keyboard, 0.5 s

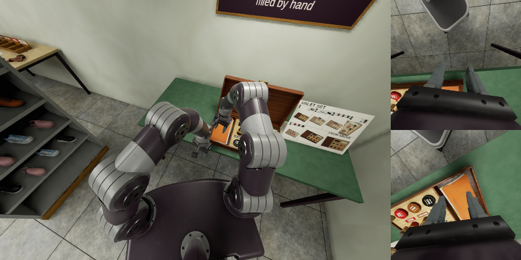R 165 696 499, 0 100 1, -80 -1 60, 49. L 38 696 332, 1 100 1, -80 0 61, 49. Base. Head -8 55. Camera 1672, 0 82 57, 100 0 0

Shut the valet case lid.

R> d3 f1 w1 L> d3 f1 w1 B -1 2 -0.2
